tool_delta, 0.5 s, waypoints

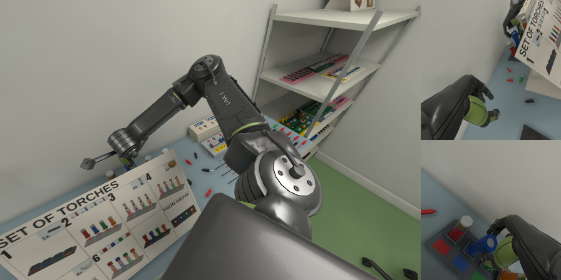R -314 496 366, 2 100 0, -67 1 74, 43, tips 15 18 125, 24 76 125, 6 75 125, -10 42 63, -22 40 57. L -557 390 25, 0 100 0, -2 0 -100, 13, tips 15 -27 124, 15 -66 125, 7 -44 74, -10 -40 66, -21 -39 60. Base. Head -59 44. Camera 622, 0 70 72, 100 0 0

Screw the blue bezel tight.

R501501500499500469500t500501500i500499500m500500500r500499502l501499502 L500500500500500500499t500500500i499500500m500500500r500500500l500500500 B500500500 E501500
